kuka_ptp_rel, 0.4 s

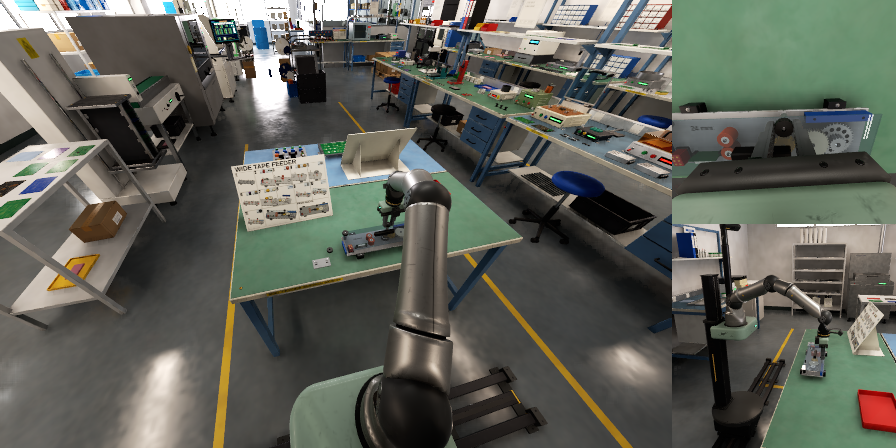R joints 27 62 11 60 -11 59 -21, 669 -254 869, 0 0 -100, 8 -100 0, 25. Torso joints 551. Base. Camera 13 132 1567, 70 -16 -70, -22 -98 0

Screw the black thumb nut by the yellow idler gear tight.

PTP_REL {A1 -4.73, A2 -0.16, A3 -9.70, A4 -0.41, A5 10.10, A6 -0.19, A7 40.76}
GRIP(0.0)
